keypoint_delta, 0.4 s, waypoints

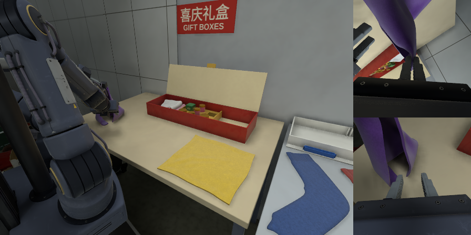R -331 354 799, -6 64 76, 100 0 8, 38. L -383 233 858, 56 63 54, -29 -47 84, 5. Base. Camera 433, -1 44 90, 100 3 0

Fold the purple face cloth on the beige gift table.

R501503504 L501500500500502496498498503 B500500500
